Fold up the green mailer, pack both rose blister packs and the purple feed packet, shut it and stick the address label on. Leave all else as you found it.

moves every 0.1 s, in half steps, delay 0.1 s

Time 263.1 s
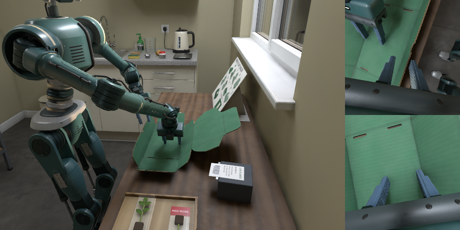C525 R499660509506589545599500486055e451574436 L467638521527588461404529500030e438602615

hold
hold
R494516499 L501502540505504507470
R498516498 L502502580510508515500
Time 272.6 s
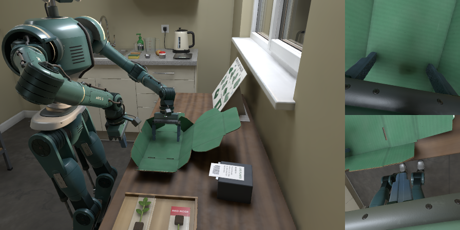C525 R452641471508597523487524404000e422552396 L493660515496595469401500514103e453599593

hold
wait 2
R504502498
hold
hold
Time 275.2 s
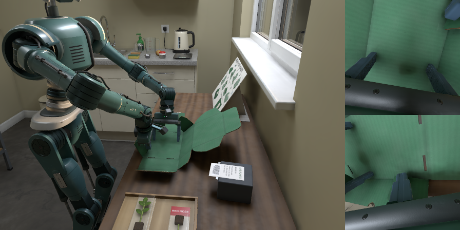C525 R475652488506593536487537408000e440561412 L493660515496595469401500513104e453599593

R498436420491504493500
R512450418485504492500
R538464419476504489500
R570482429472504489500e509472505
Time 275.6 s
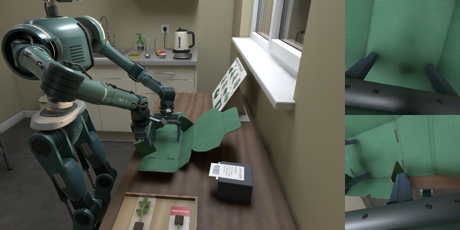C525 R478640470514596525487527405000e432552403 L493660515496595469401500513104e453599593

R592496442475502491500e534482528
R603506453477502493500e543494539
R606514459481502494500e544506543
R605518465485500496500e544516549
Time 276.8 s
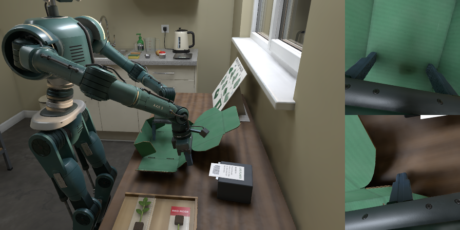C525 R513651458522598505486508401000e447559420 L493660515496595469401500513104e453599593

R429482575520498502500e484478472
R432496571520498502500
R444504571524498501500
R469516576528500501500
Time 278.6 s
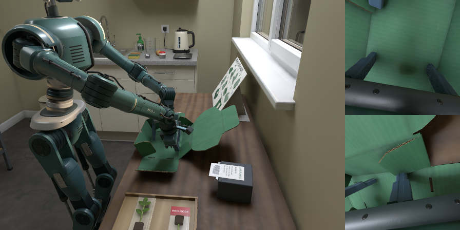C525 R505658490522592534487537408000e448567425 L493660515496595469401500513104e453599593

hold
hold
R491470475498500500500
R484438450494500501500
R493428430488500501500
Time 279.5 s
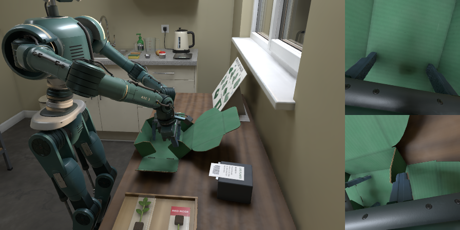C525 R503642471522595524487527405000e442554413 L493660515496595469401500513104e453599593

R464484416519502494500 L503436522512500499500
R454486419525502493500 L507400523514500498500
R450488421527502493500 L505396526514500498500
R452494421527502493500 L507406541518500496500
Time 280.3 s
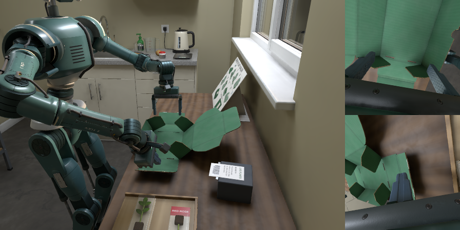C525 R486640438531581550488555418000e406558390 L495631531503600491401505514109e460586602

R497520494 L503498524508500497500
L498500502
hold
hold
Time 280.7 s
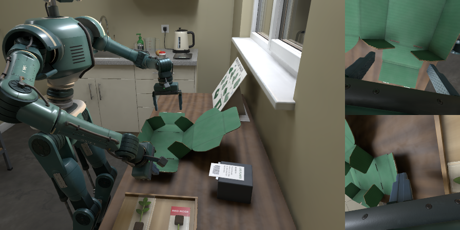C525 R485646435532580551489557419000e407561391 L496630539508600499401508514109e460585606

hold
R500500502
R498498502
hold
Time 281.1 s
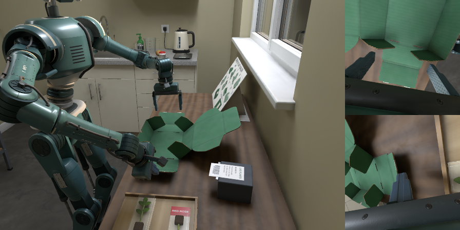C525 R485646436532580551489557419000e407560391 L496631539507600499401508514109e460585606

R500500500
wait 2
L500522496500504500500
L499542494500508500500
L500540496
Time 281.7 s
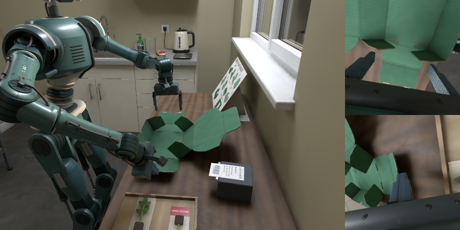C525 R485646436532580551489557419000e407560391 L496634538507600499402507516109e459586606

L502524498
L508514499
L516510498
L522508497
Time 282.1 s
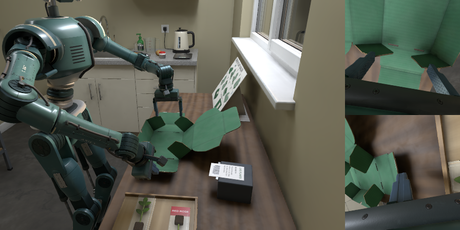C525 R485646436532580551489557419000e407560391 L497639538507600499402507518109e458587605

L520508498
L508510499500500498500
L498510502500500498488
L490510503
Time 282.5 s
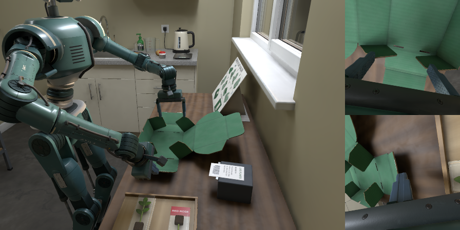C525 R485646436532580551489557419000e407560391 L501639537509600498402509518109e459587604

L488512503500500500479
L488512503
L491514505500500504484
L488514503
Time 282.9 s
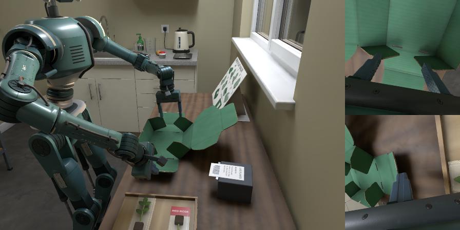C525 R485646436532580551489557419000e407560391 L499640537511599498402511518084e458588605

L490514503501498506485e500498502
L490516503501498508500
L492516503501498508486
L490518503503498512500
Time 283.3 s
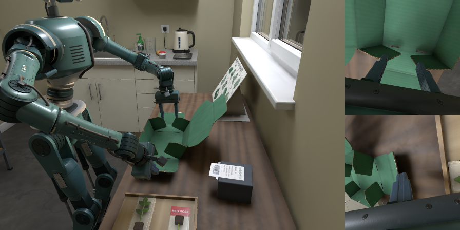C525 R485646436532580551489557419000e407560391 L497641538508600498402508517054e458587605

L490516501504496514487
L490518501502496516500
L492516501502496518489
L494516503502496514500
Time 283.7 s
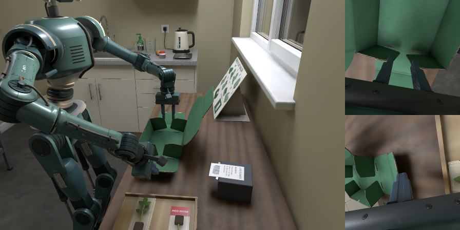C525 R485646436532580551489557419000e407560391 L495643538498600500401498515031e459588602

hold
hold
R508534515
R516562530502498502500 L498510502
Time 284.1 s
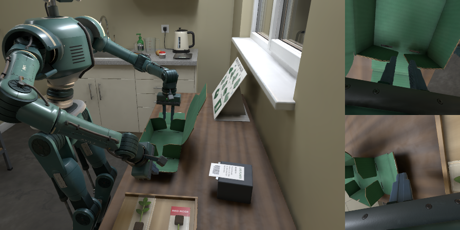C525 R485647436532580551489557419000e408562392 L495643538494600500401494514026e459588602

R515534538
R511484541
R507464543 L498510502
R508472545
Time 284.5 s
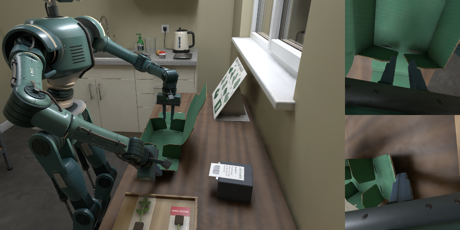C525 R487652443531579552489558419000e412564394 L495643538494600500401494514026e459588602

R505500542e523494509
R504528532e524508513
R503546522e520522516
R502552516
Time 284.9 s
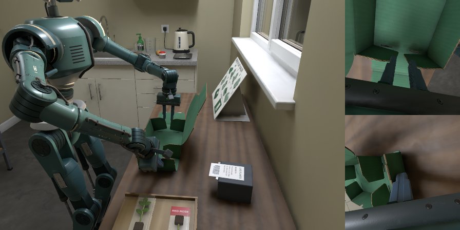C525 R489651452531580552489557419000e417563395 L495643538494600500401494514026e459588602

R501540510
R501522506
R501500508
R501480512500498504500
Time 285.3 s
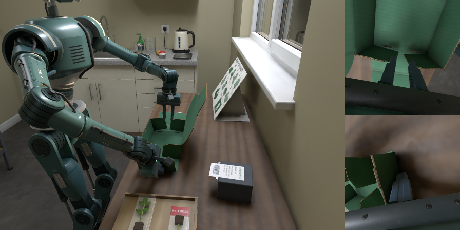C525 R489659453531580552489557419000e419568398 L495643538494600500401494514026e459588602

R504466516501496506500
R504462520501494508514
R503462522503494510500
R503462526503492510527
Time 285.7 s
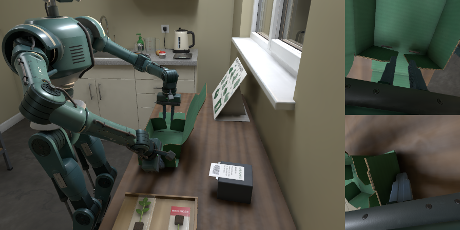C525 R489652456526581553489557419005e421564398 L495643538494600500401494514026e459588602

R506466532503492512500
R507470541501492512521 L498512502502500502489
R508478549501492512500e537488522 L498516502502500504500
R509486553501492512508e542490527 L496516502501500506500
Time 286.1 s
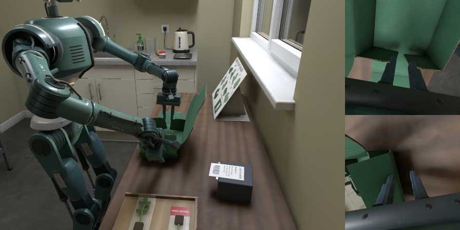C525 R490645463516582555489557419039e426561400 L495644538494600501401494514017e459588601

R510488561495492511500 L496512500499500506500
R510490567485494510508
R509498555475498509500
R505506538466500506500 L498510502
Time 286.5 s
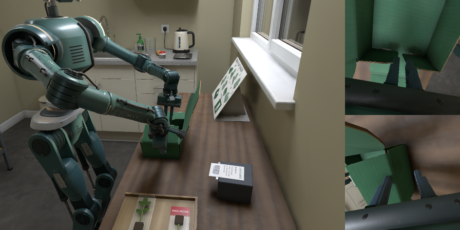C525 R492642476506586550489550414051e438557409 L495644538491600500401491514014e460588601

R501512528464500504500
R503520522462500505500e555466568
R502526514463500507500e546482567
R501530508462500505500e536502560
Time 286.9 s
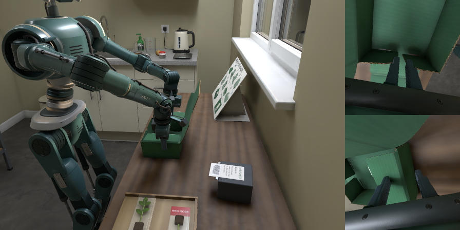C525 R493645482503597525487526404052e449550423 L495644538491600500401491514014e460588601

R500536502465500496500e526514549
R500542496468500486496e517522536
R499544490477502479500e506524517
R499540490487502475490e496530498
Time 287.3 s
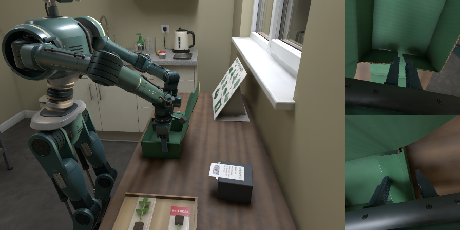C525 R493652482509600501487502401048e453554431 L495645538491600500401491514014e460588601

R500534496493500475500e488538487
R500524500497500476496e486538484
R500512498497500478500
R499504494498500480484
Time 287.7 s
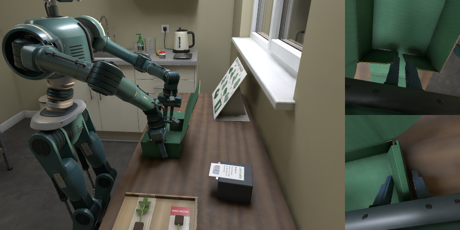C525 R492658482527596497486501401038e451561428 L495645538491600500401491514013e460588601

R501500490498500480500
R500498484496500480470
R500496484496500484500
R499498488499500490500
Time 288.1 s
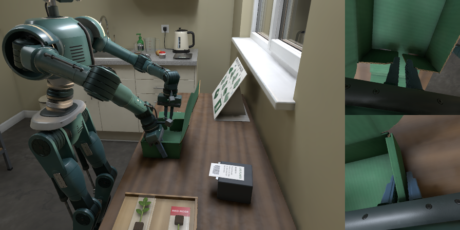C525 R492658480541591495487501401014e449563425 L495644538491600500401491514014e460588601

R499498492499500492500
R501496494499498492500
hold
hold
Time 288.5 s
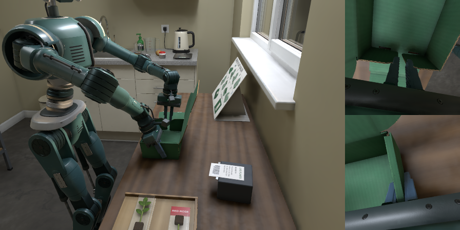C525 R491658478543590493486500401009e449563424 L495644538491600500401491514014e460588601

hold
hold
R506498497499498492510
R506502497497498492506
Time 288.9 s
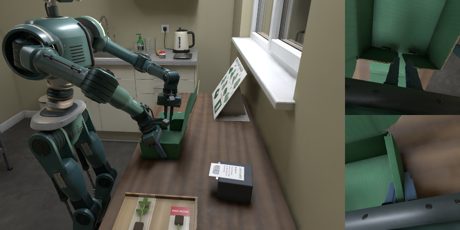C525 R491658478543590493486499401009e449563424 L495644538491600500401491514014e460588601

R504506498491498495500
R501510494488498499500
R501512494490498501500
R501514494492500501500
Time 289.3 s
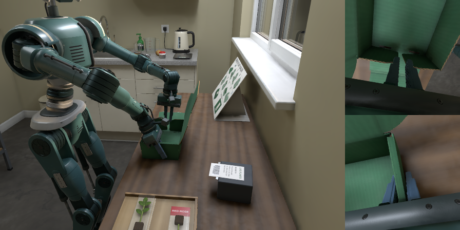C525 R492658478545589489487494401015e449564426 L495645538491600500401491514014e460588601

R501514494
hold
R499514494
hold
hold
R499516494
R499518494
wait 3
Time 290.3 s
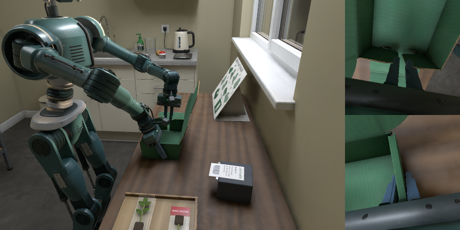C525 R492658478545589488488493401015e450564427 L495645538491600500401491514014e460588601

R502518496500502498500
R502518498504502498500
R502518498504502498500
R502518498
R502518498500500498500
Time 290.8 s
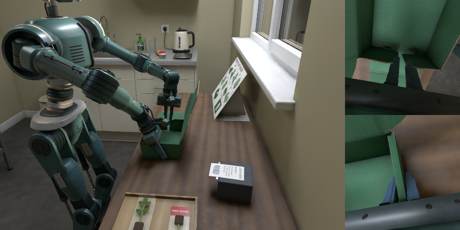C525 R492658478545589491487496401014e449564426 L495645538491600500401491514014e460588601

hold
hold
R502512496502502496485
R502508496
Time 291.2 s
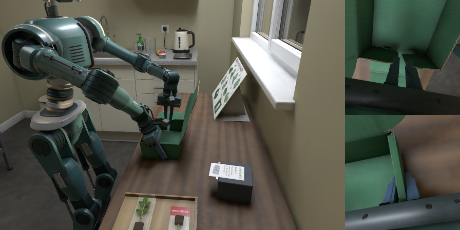C525 R492658478545589492487497401014e449564425 L495645538491600500401491514014e460588601

R502510496502500498500
hold
R502514498
R502518498
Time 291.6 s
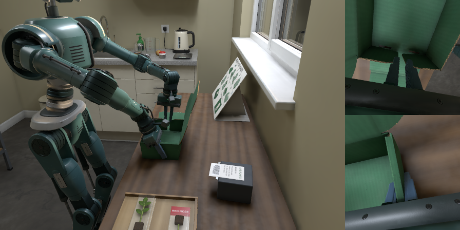C525 R492658478545589493486499401008e448564424 L495645538491600500401491514014e460588601

R502518496496498497500
R501518494492498499510
R501518492490498499504
R501518492490500497500
R501516494492500497500
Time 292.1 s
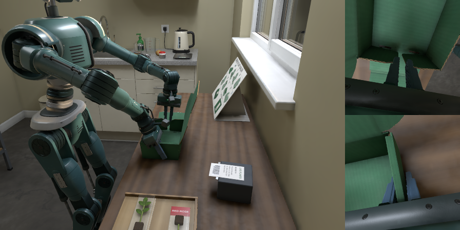C525 R492659478544589491487496401015e449564425 L495645538491600500401491514014e460588601

hold
hold
hold
hold
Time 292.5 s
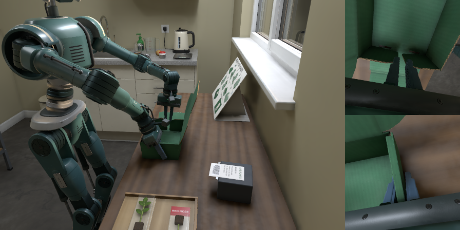C525 R492659478545589489487494401013e449564426 L495645538491600500401491514014e460588601

hold
hold
R501518494
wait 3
R502512498502500498493 L503470506497494494486
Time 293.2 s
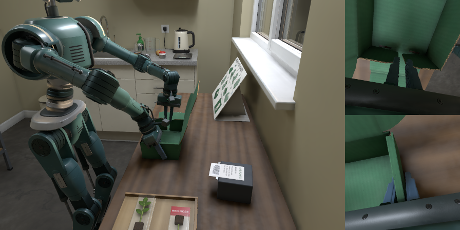C525 R492659478545589489487494401013e449565426 L495645538491600500401491514014e460588601

R502508500506502497500 L508436513494488487500
R502504500505502495500 L509444521491478491500
R502502500505500495500 L505476528488468501500
L506496532487464508500
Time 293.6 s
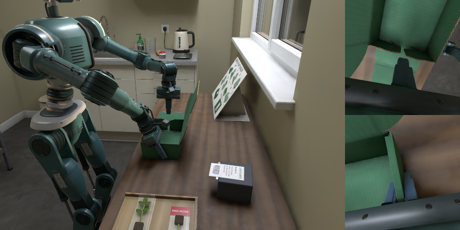C525 R492659478545589493486499401009e448565424 L496635541498600496400498505000e459586607

R502502500500500498497 L506500530487466510500
R502502500500500498497 L506502530487466510500
R502502500500498498497 L506504530487464508500
R502502500500498496497 L506502530485464508500
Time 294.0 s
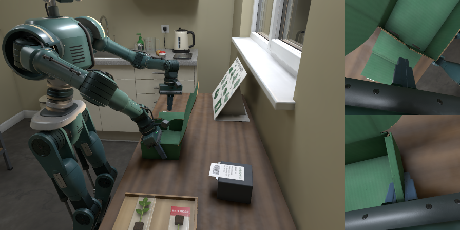C525 R492659478545589494486500401009e447565423 L497635547494599485403491479000e454587614

R502502500500500496497 L506502530485466510500
R502504500500500498497 L508502531487466510500
R502504500500500498497 L508502529487466508500
R502504500500500498497 L506502530487466508500
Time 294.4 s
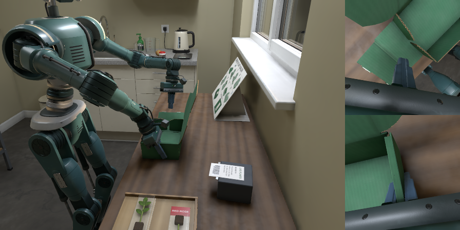C525 R492658478545589494486500401009e448565424 L499635554493596473412481456000e448587621

R502504500500500498497 L508502531487464508500
R502502500500500498497 L510502531487464508500
R502502500500500496497 L508502529487466510500
R502502500500500496497 L508502529487466510500
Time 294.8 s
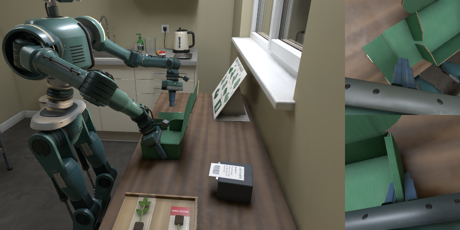C525 R492659478545589494487500401009e448565424 L500635561496592462428471437000e442587627

R502504500500500498497 L508502531487464508500
R502504500500500498497 L510502531485466508500
R500502500500500498497 L510500529485466508500e475490525
R500502500500500496497 L510502531487464508500
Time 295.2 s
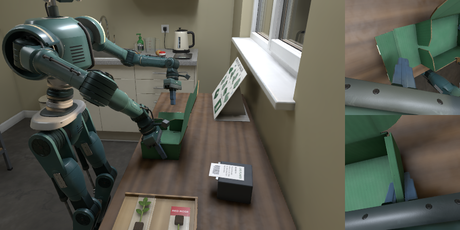C525 R492659478545589494487500401009e448565424 L502635567502588452449459424000e437587632

R502502500500500496497 L508504531487464510500
R502504500500500498497 L508510533487466510500
L510520533487466508500
R502504500500500498497 L507548527489472505500
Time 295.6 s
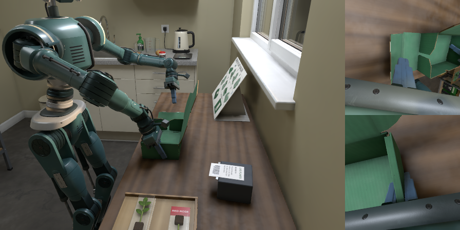C525 R492659478545589494487500401009e447565424 L505636575511582444476447418000e430585637

R500502500500500496497 L507568523493478505500
R502502500500500496497 L504550514496488502500
R502504500500500498497
R502504500500500498497 L500500500500500500500
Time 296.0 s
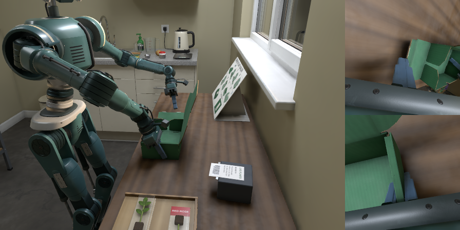C525 R492658478545589494487500401009e447565423 L506647580517579441489442419000e427588636

hold
L500506498
R500502500500500496497 L500532486
R500502500500500496497 L499552472
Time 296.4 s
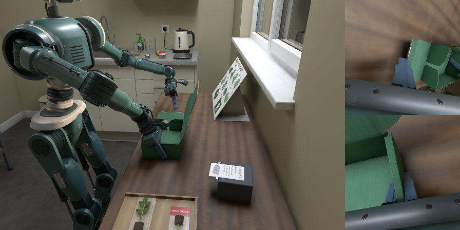C525 R492659478545589494487500401009e447565423 L506648579517579441489442419000e428590635

R502504500500500498497 L497526462
R502504500500500498497 L497484458
R502502500500500496497 L497464456
L494470454
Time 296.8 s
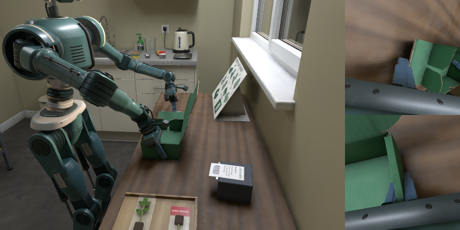C525 R492658478545589494486500401009e447565423 L505650571516579441489442419000e429592633

R502504500500500498497 L495498460
R502504500500500498497 L496526466
L495546476
R502502500500500496497 L496552482
